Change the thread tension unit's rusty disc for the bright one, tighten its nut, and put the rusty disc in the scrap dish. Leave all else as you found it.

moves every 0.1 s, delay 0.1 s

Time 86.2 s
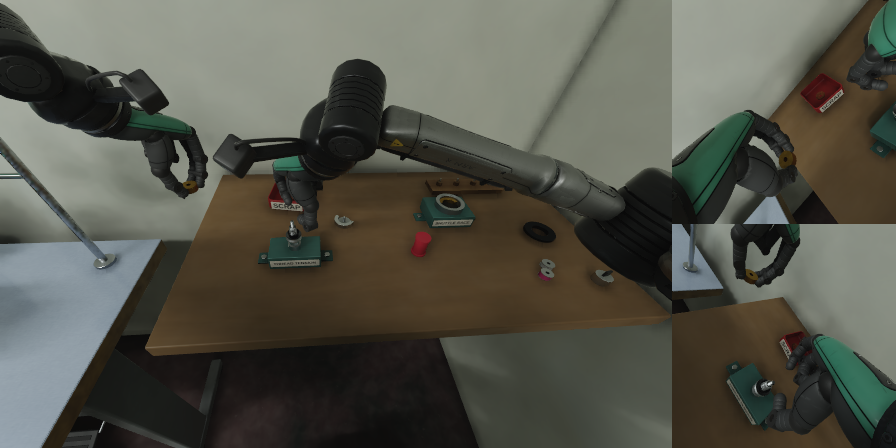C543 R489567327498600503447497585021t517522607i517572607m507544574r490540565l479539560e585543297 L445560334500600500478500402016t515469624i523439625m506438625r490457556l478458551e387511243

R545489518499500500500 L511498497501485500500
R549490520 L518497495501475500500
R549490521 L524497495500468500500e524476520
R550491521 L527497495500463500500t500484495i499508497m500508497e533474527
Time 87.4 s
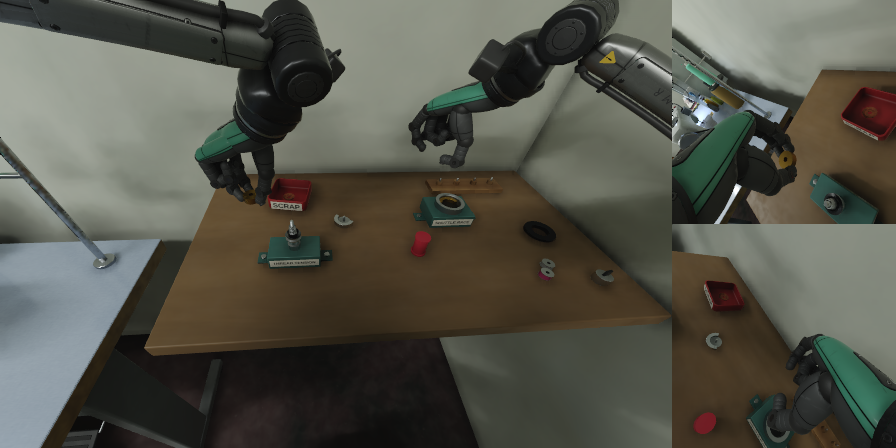C543 R548554352499600500447499585021t517522607i517572607m507544574r490540566l479539560e615538275 L473560328499600500593501462015t514469624i524440625m507438625r490457556l478458551e426495269

R512497506 L526505494500462499500e543511515
L524505494501465500500e539510510
L519505494501472500500e528513509
L514503497500480500500e515516508
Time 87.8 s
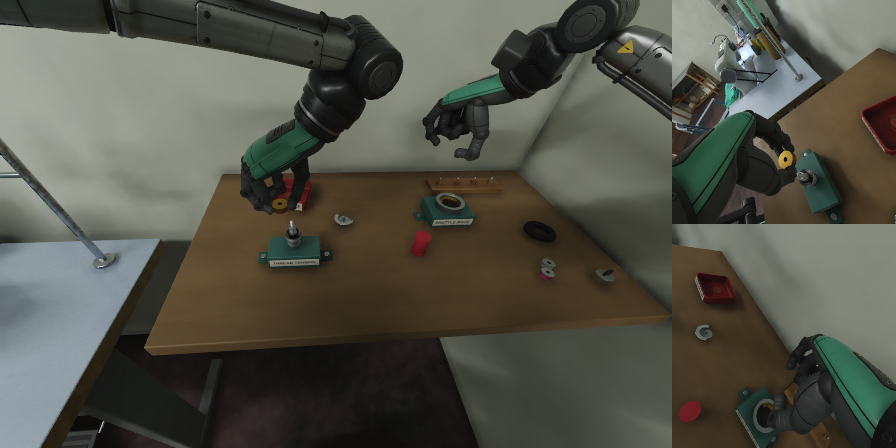C543 R553553354500600500447500585021t517522607i517572607m507544574r490540566l479539560e616537275 L484562325499600500599501515015t514469624i524440625m507438625r490457556l478458551e445498276

L507501499500489499500t503480493e506512506
L502501499
R500500499 Lt503483494i498508497m499509496
L500499500500500500500t502487496i498506498m499507497
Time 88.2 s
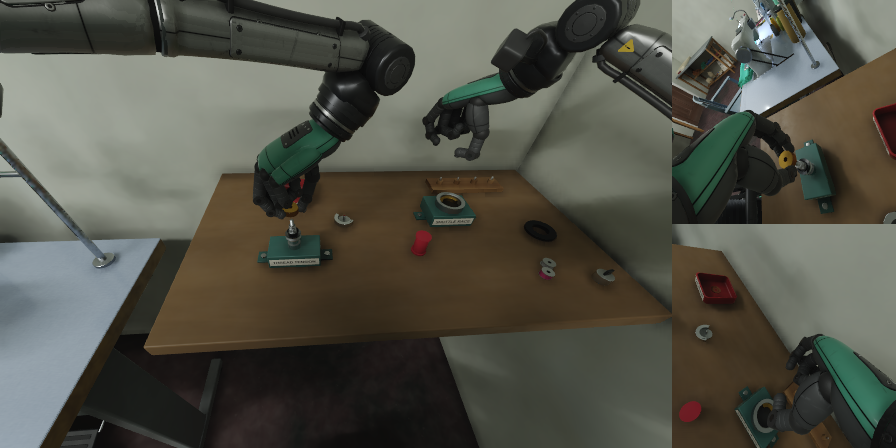C543 R553553354500600500447500585021t517522607i517572607m507544574r490540566l479539560e616537275 L487562325500600500596500528015t514469624i524439625m507438625r490457556l478458551e449503278

hold
hold
L500503500i499507498
L500506499
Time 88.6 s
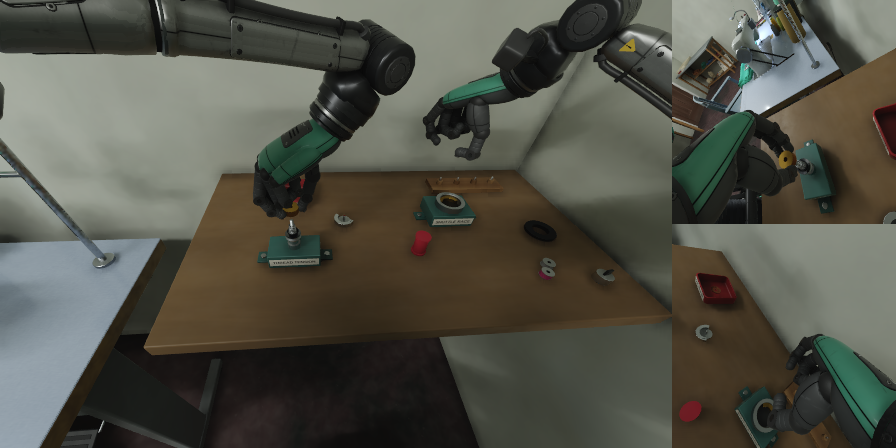C543 R553553354500600500447500585021t517522607i517572607m507544574r490540566l479539560e616537275 L487562325500600500596500528016t515469624i523439625m506438625r490457556l478458551e449503278

L500506499e498506503
L500505500e497507503
L500505500e497506502
L500505500
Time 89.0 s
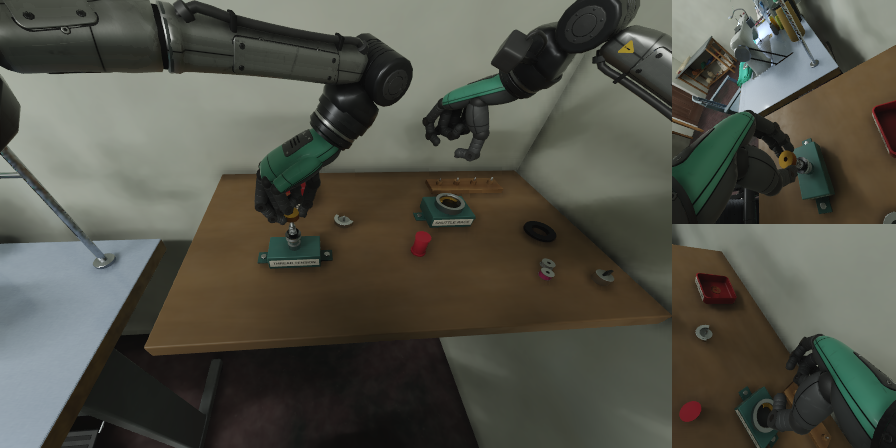C543 R553553354500600500447500585021t517522607i517572607m507544574r490540566l479539560e616537275 L487565325500600500596500528016t515469624i524439625m506438625r490457556l478458551e448505279

L500505500
L500504500500504500500
L500503500500523500500e492489495
L500500500500544500500
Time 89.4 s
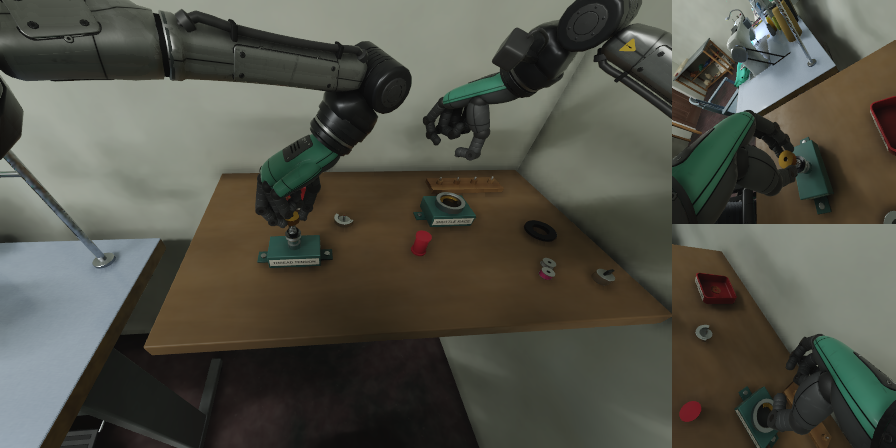C543 R553553354500600500447500585021t517522607i517572607m507544574r490540566l479539560e616537274 L487567325500600500596500527016t515469624i524439625m506438625r490457556l478458551e448506280

L500498500500555500500t501486496i499508498m500508497
L500498500500558500500t501484495i498509497m500509496e464484487
L500498500500558500500t502481494i498510497m500510496
L500499500499558500500t502480493e454493483
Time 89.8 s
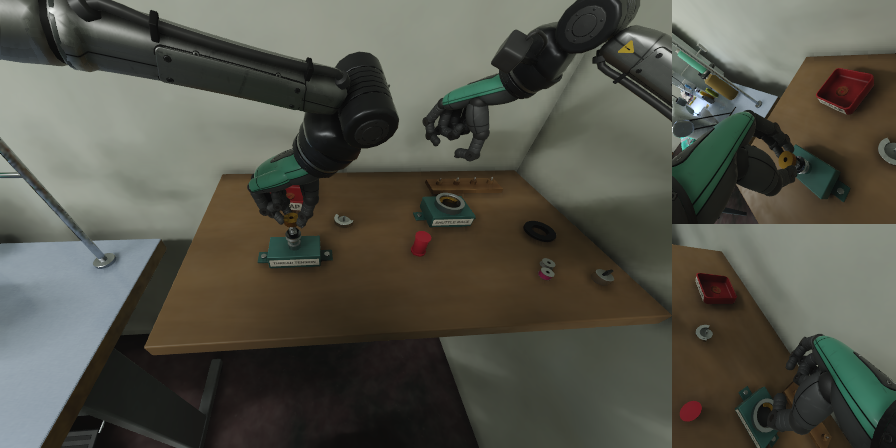C543 R553553354500600500447500585021t517522607i517572607m507544574r490540566l479539560e616537275 L487568325500600500585500447016t515469624i523439625m506438625r490457556l478458551e437500276

L500499500499557501500
L500499500500557501500e450507481
L500499500500557500500
L499499499499557499500e454520480
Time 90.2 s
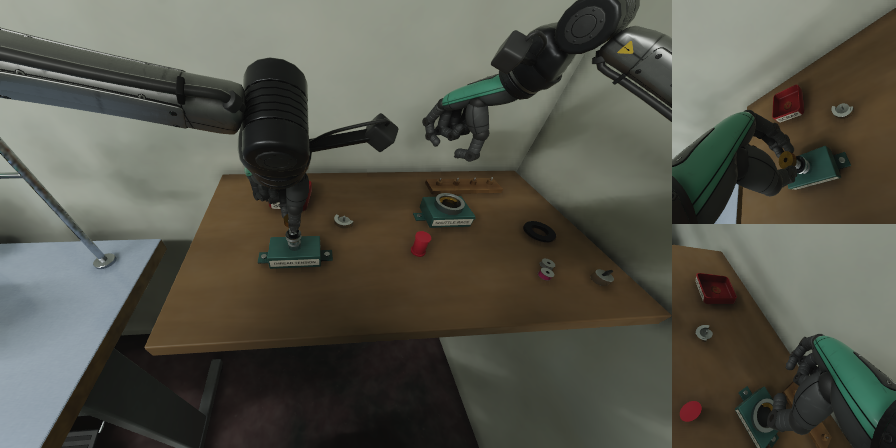C543 R553553354500600500447500585021t517522607i517572607m507544574r490540566l479539560e616537275 L487568324499600500528500404015t515469624i523439625m506438625r490457556l478458551e417500268

L499500500499554500500
L499500500500550500500
L499500500499548499500e480523493
L500500500499547499500
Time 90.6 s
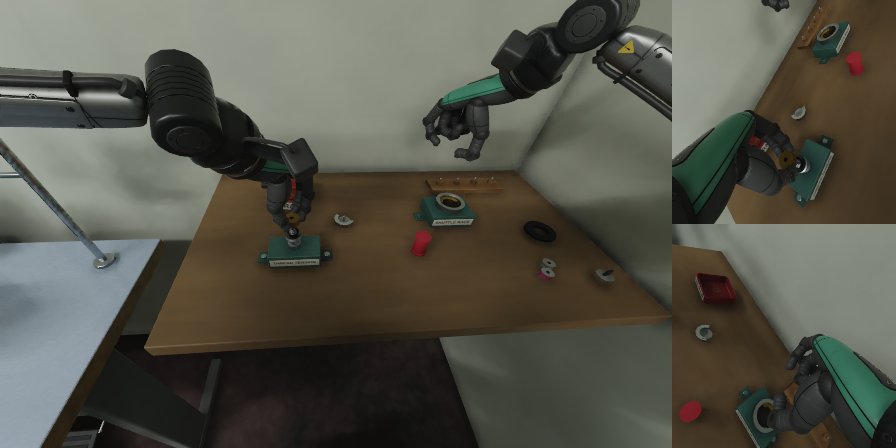C543 R553553354500600500447500585021t517522607i517572607m507544574r490540566l479539560e616537275 L487567324499600501445500417015t515469624i523439625m506438625r490457556l478458551e402508261

L500500500499547499500e495540510
L500500500498550500500e504548518
L500501500498553500500
L500501500498556500500
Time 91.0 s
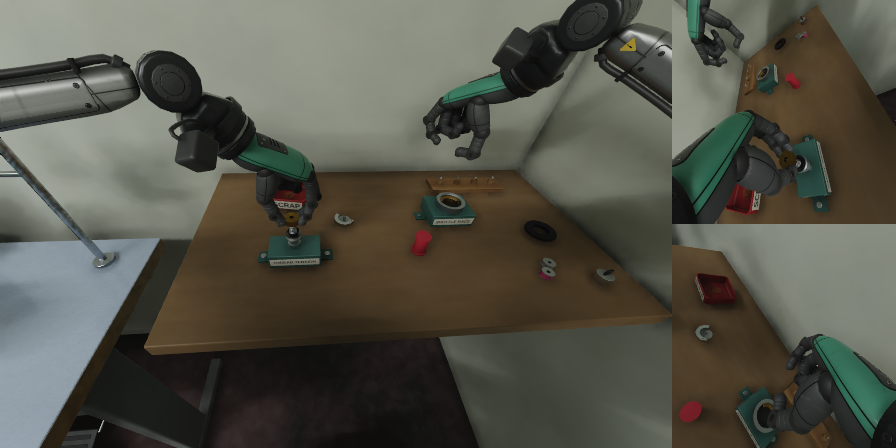C543 R553552354500600500447500585021t517522607i517572607m507544574r490540566l479539560e616537275 L487567324499600501404499473015t516469624i523439625m506438625r490457556l478458551e399523264

L500501500498558500500e538514529
L500500500498558500500
L500500499498555500500e548499526
L501500499497535500500
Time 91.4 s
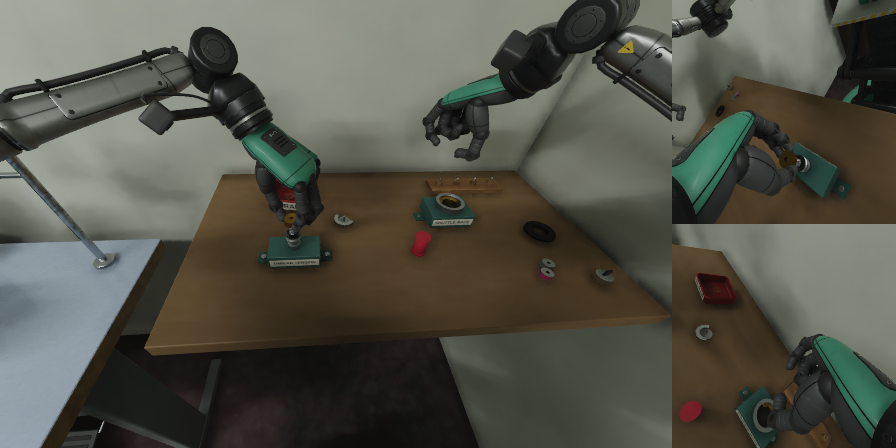C543 R553553354500600500447500585021t517522607i517572607m507544574r490540566l479539560e616537275 L486567324500600502410499543015t516469624i523438625m506438625r490457556l478458551e412530276

L501500499498514501500
Lt499481493i499511496
hold
Lt499487496i499507497m500506497
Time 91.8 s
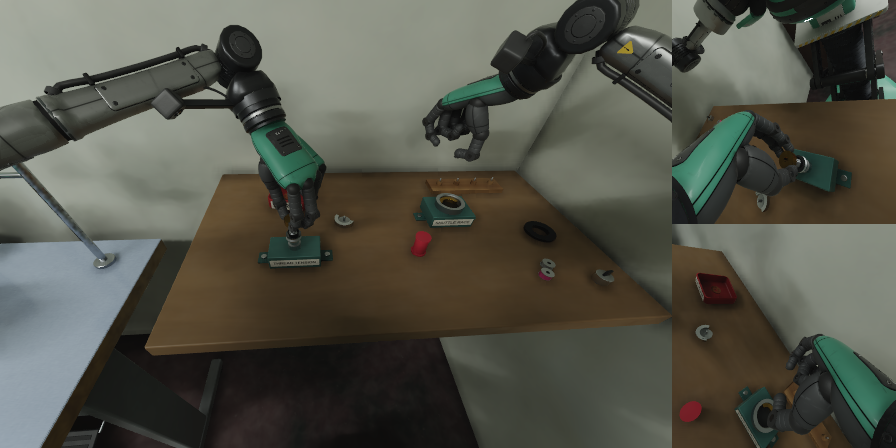C543 R553553354500600500447500585021t517522607i517572607m507544574r490540566l479539560e616537275 L486568324500600501427500569015t515469624i524439625m506438625r490457556l478458551e421530280

Li498506498
Lm500506498
L501500499
hold
L501500499t501485496i499507498
Lt501482494i499508497m500507497
Lt501480493m500508496
Lt500490497i499504498m500504498
Lt500501500i500499500m500500501
L501499499500499500500i500499500m500499500
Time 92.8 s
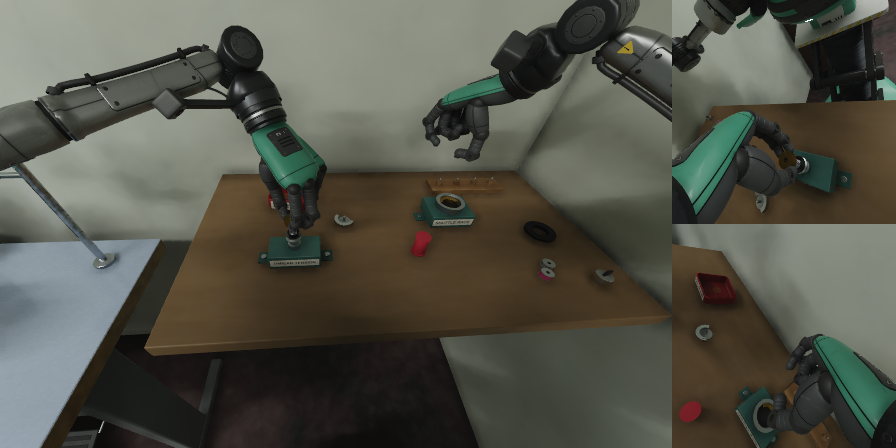C543 R553553354500600500447500585021t517522607i517572607m507544574r490540566l479539560e616537275 L486568324500600500427500569016t514470624i523440624m507438625r490457556l478458551e421530280

Lt500501500i500498500m500498500
L500499499500487500500t500501500i500497501m500497500
L500500500500465500500t500502500i500497500m500497500e468497484
L499500500501449500500t500505500i500494501m500494500r500502503l500501503
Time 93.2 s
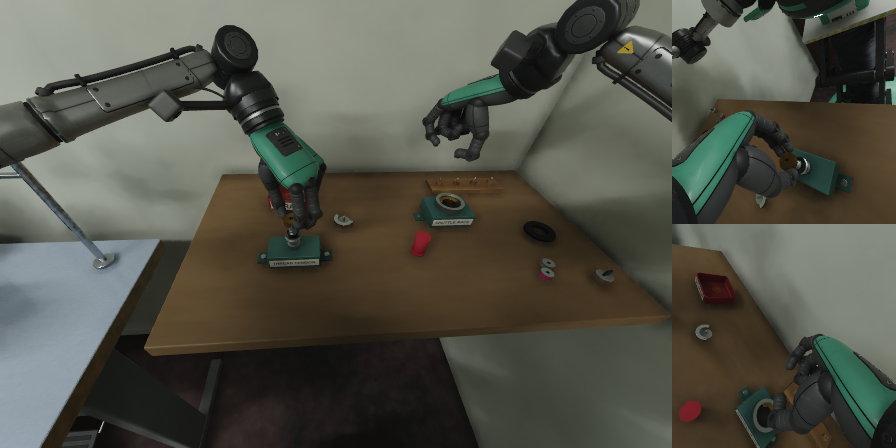C543 R553553354500600500447500585021t517522607i517572607m507544574r490540566l479539560e616537274 L487567324500600500422500563021t514473624i524438625m507436625r490457556l478458551e419530279

L499499499501443499500i500494500r500501503e455490471
L500498499501443499500t501502500r500502507l501502506
L501499499501446499500r500501504l500501504e473477474
L502498500501449499500l500500503e483470478
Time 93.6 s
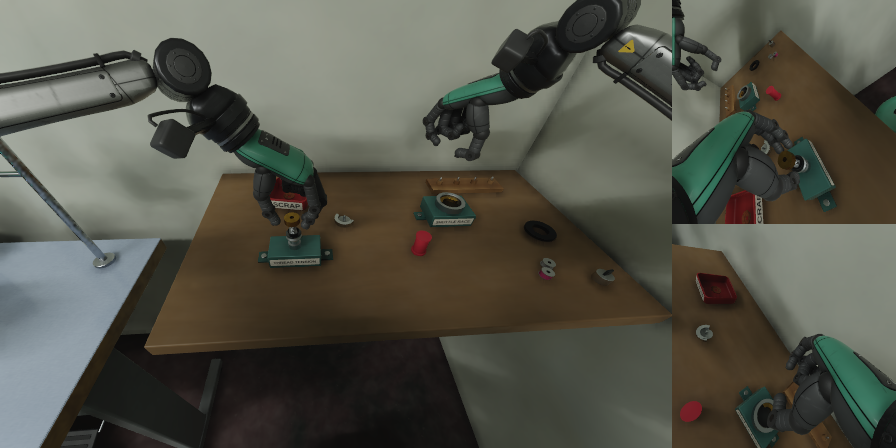C543 R553553354500600500447500585021t517522607i517572607m507544574r490540566l479539560e616537275 L487567324499600500402499481032t515477624i524431625m507431625r490459561l478460555e403525268

L501498500501452499500t500499500r500500502l500500502
L501499500501454499500e502468490
L500499500501453500500r500500502
L501498500501452500500r500500502l501500501
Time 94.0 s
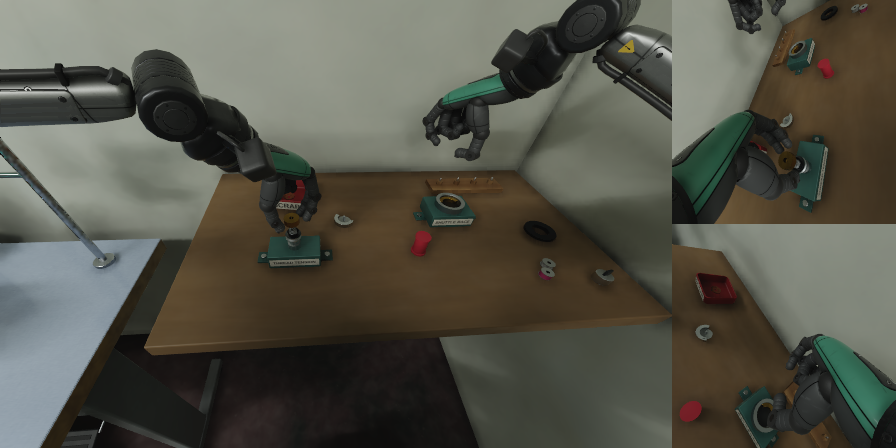C543 R553553354500600500447500585021t517522607i517572607m507544574r490540566l479539560e616537275 L487567324500600500430500429031t515476624i524430625m507430625r490459563l478460558e399513261

L501499500501450500500
L501499501501446500500e535478516
L501500502500443500500r500501501l500501501e544478519
L501499502500442500500
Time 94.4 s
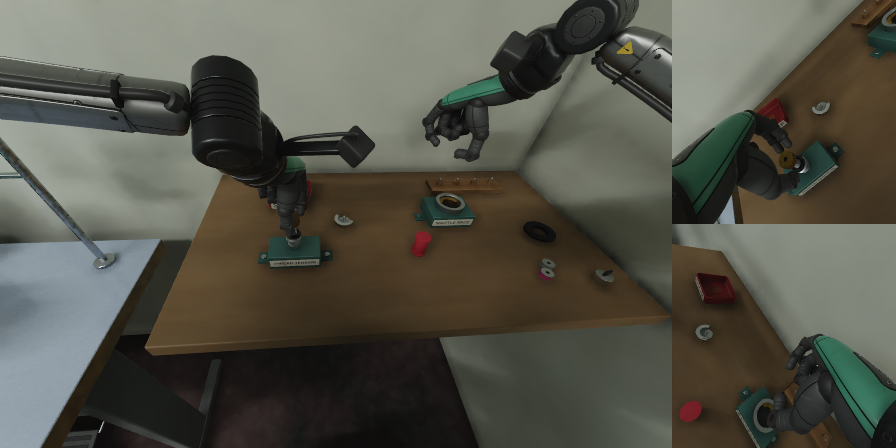C543 R553553354500600500447500585021t517522607i517572607m507544574r490540566l479539560e616537275 L487568324500600500504500400031t515476624i524430625m507430625r490459565l479460559e409503265

L500499501501442500500e552490520
L500499500500442501500
L500499499500442501500e552497514
L500500499499441500500
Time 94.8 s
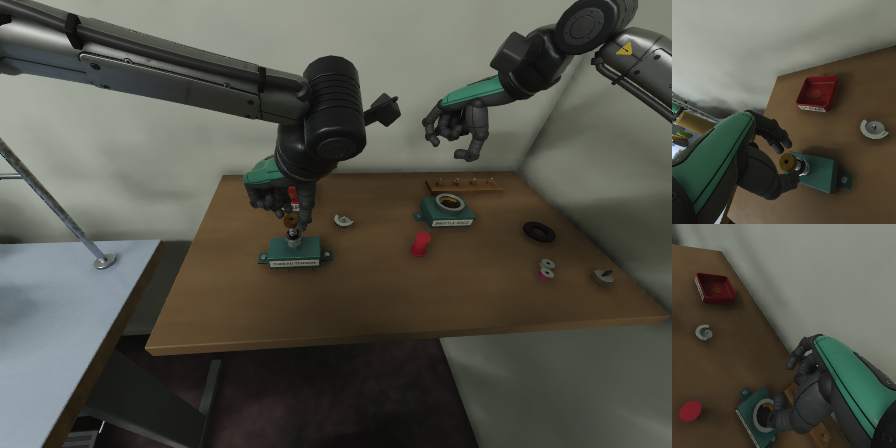C543 R553553354500600500447500585021t517522607i517572607m507544574r490540566l479539560e616537275 L487568325500600501577500436031t515476624i524430625m507430625r490460566l478461560e428499273

L500499499500441500500e542509511
L500500499500442500500
L500500499500452500500
L500500499499473500500e509516507
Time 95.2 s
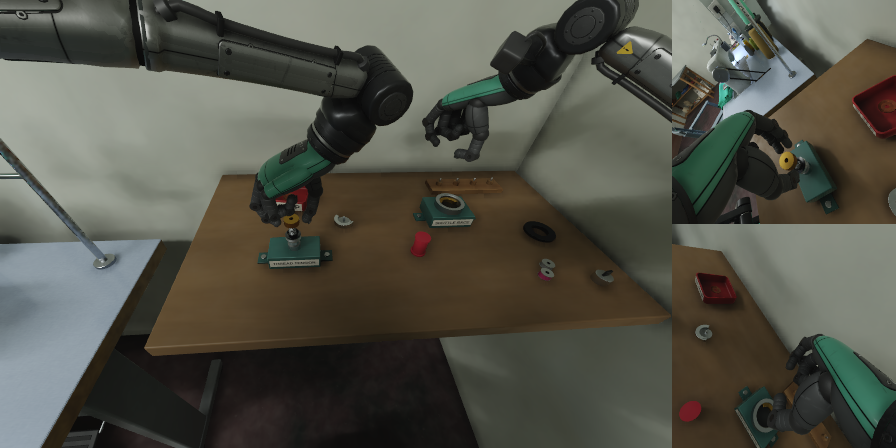C543 R553553354500600500447500585021t517522607i517572607m507544574r490540566l479539560e616537275 L487567325500600501599500514031t515476624i524430625m507430625r490460566l478461560e446502278

L500500499
L500500499500499500500
hold
hold
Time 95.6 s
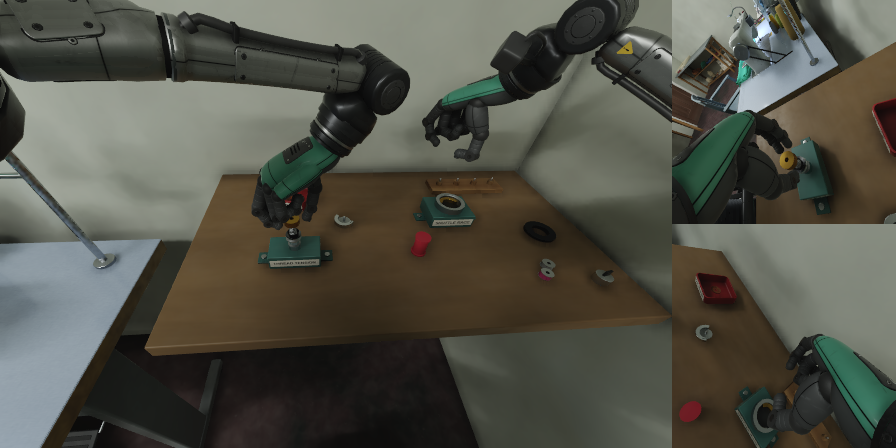C543 R553553354500600500447500585021t517522607i517572607m507544574r490540566l479539560e616537275 L487567325500600500596500529031t515476624i524430625m507430625r490460566l478461560e448506280

Lt500496500i500504500m500504500
Lt500495500m500505500
L500500500500501500500t500495500i500504500m500505500
Lt500496500i500504500m500505500
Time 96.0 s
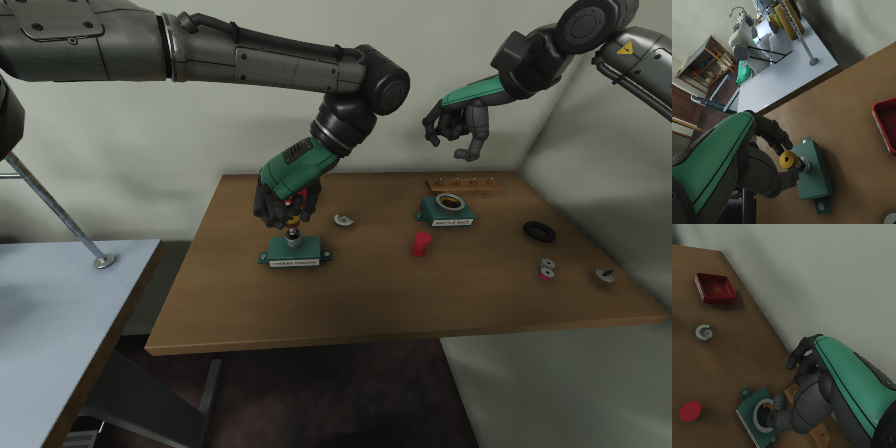C543 R553553354500600500447500585021t517522607i517572607m507544574r490540566l479539560e616537275 L487568325500600500596500529025t515473624i524433625m507433625r490460566l478461560e448506280

L500500499500501500500t500496500i500504500m500505500
L500499500500505500500t500496500i500504500m499500500
L500499500500524500500t500501500i500505500m500499500e493485493
L501500500500544500500t500493498i499503499m500505498r500500499l501500499e484475487
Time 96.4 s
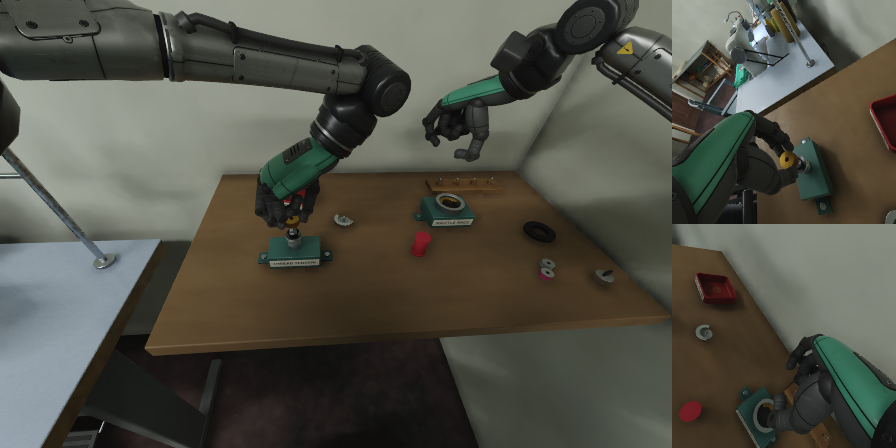C543 R553553354500600500447500585021t517522607i517572607m507544574r490540566l479539560e616537275 L487568325500600500598500522018t515470625i524437626m506436626r490460566l478461560e448506280

L500500499500555500500t501485495i499506497m500510496r500500497l501500497
L501499499499557500500t502478492i498508496m499513495
L501499500499557500500t502479493i499509497r500500497
L501499500500557500500r500500497l501499497
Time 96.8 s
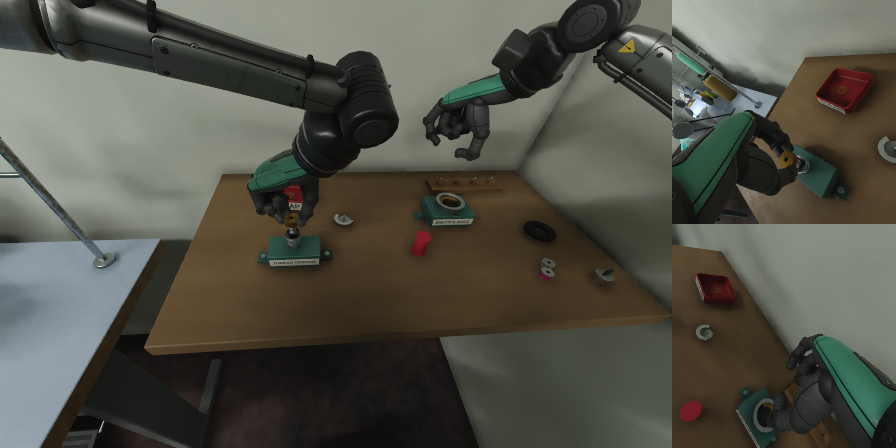C543 R553553354500600500447500585021t517522607i517572607m507544574r490540566l479539560e616537275 L487568324500600500589500455016t516468624i524438625m506437625r490460564l479461557e437498275

L500499499500558500500
L500499499500558500500r500500497e449508481
L500500499499557500500t501480493r500500497l500500498
L500500499499556500500
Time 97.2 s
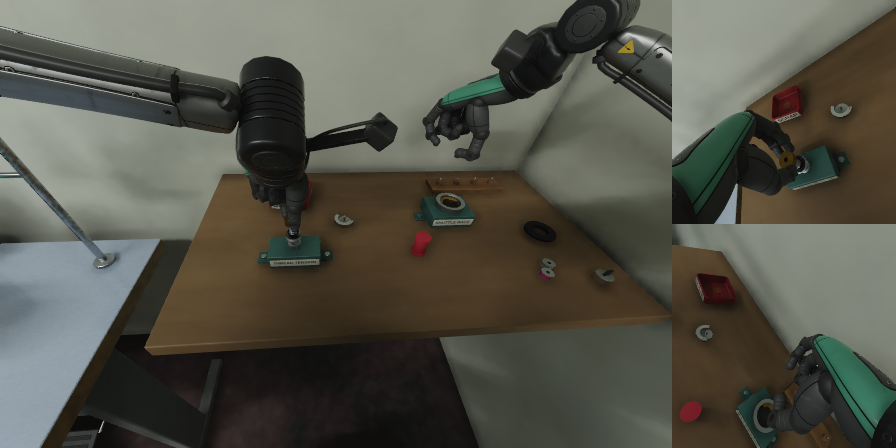C543 R553553354500600500447500585021t517522607i517572607m507544574r490540566l479539560e616537275 L487568324500600500516500401015t516468624i524439625m506438625r490460560l479460554e417499268

L500500499500554500500r500499498l500500498e463523484
L500500499500551500500
L500500499500548500500
L500500500500547500500r499499499l500499499
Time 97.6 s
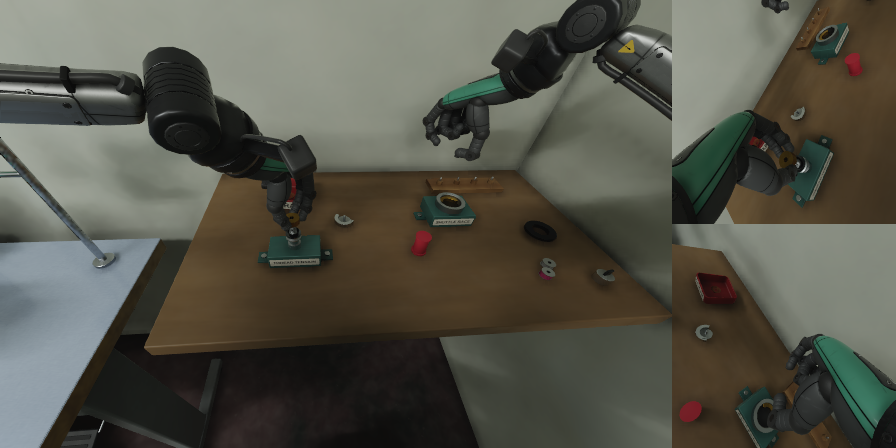C543 R553553354500600500447500585021t517522607i517572607m507544574r490540566l479539560e616537274 L487567324499600500444499417015t515468624i524439625m506438625r490459558l479460552e402507261

L501501500500547500500e495543511
L500501500499550500500e504550518
L500501500499554500500m500510496r500499499l500499499
L500501499499557500500
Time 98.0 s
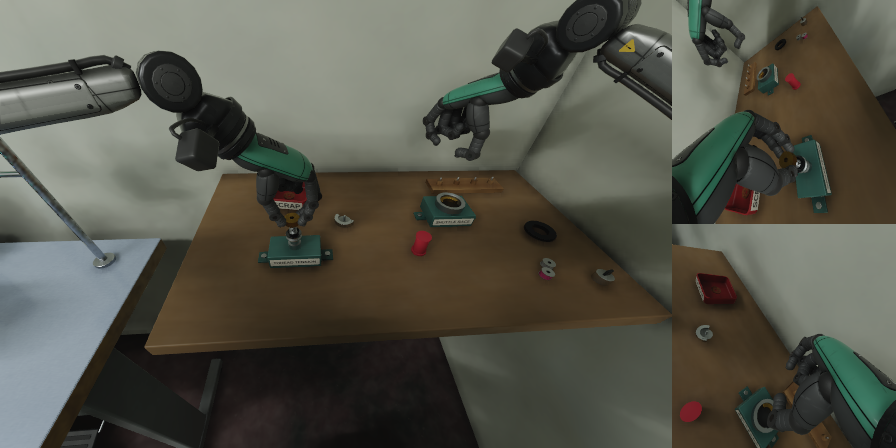C543 R553553354500600500447500585021t517522607i517572607m507544574r490540566l479539560e616537275 L487567324500600500404500472015t515469624i524439625m506438625r490459557l478459551e399524265

L500501499499558500500
L501501499499558501500e545505528
L501501499500555501500e547495525
L501500499500536501500
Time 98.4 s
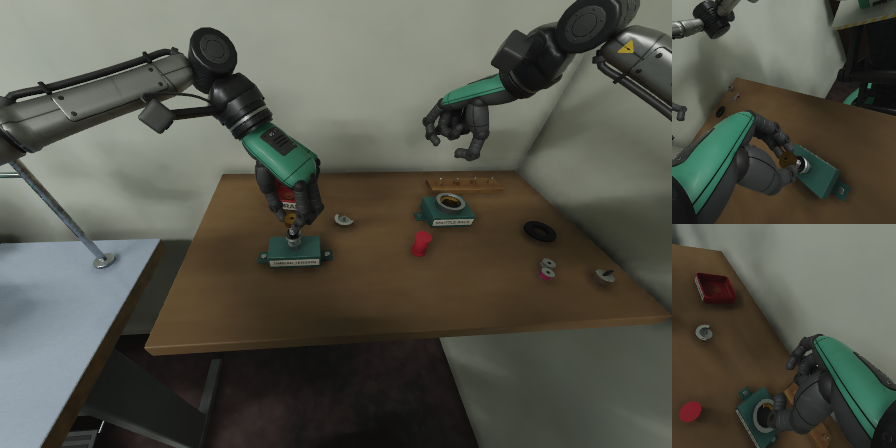C543 R553553354500600500447500585021t517522607i517572607m507544574r490540566l479539560e616537274 L486567324501600500410501543015t516469624i524439625m506438625r490458556l478458551e413531276

hold
hold
hold
Lt499484495i499506498m500507497r500499500
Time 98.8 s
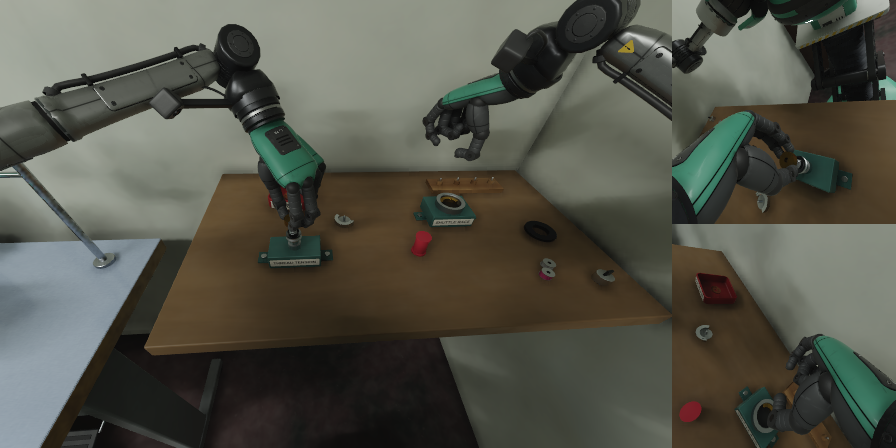C543 R553553354500600500447500585021t517522607i517572607m507544574r490540566l479539560e616537275 L486567324501600500427501568015t516469624i524439625m506439625r490458556l478458551e421530279

Lt500495498i499502499m500502499
Lt500501500i500499500m500499500r500501500
L501501499500495502500t500501500i500498500m500499500r500501500
L501501499500476501500t500501500i500498500m500498500
L500501499501455501500t500501500i500497500m500497500e460496479
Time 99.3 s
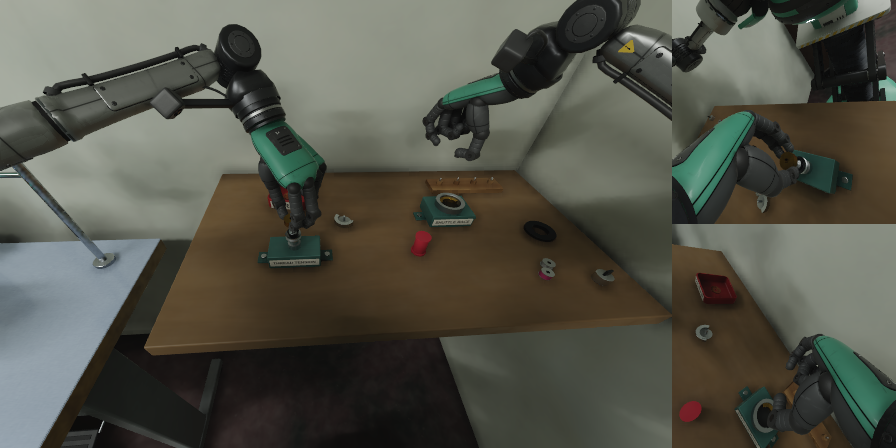C543 R553553354500600500447500585021t517522607i517572607m507544574r490540566l479539560e616537275 L486567324500600500425500567019t516472624i524438625m506438625r490458556l478458551e420530279

L499500499501445500500t500504499i500494500m500493500r500500501l500501501
L499498498501443499500r500502503e459487471
L500499499501445499500t499503500i500496501r500501506l501502505
L501499500501447499500l501501504e478472476
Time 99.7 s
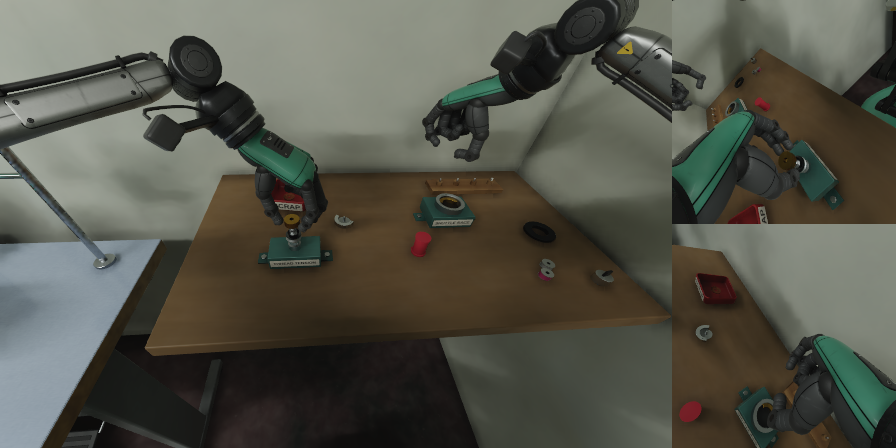C543 R553553354500600500447500585021t517522607i517572607m507544574r490540566l479539560e616537275 L487568324499600500400499502028t516475624i524433625m506432625r490459557l478459551e404527270

L501499500501450499500i500499500r500500503l501502504
L501498500501453499500i500499500r500500502l500500504
L501499500501454500500r500500502e504472494
L501499500501453500500m501500500r500500502l500499503
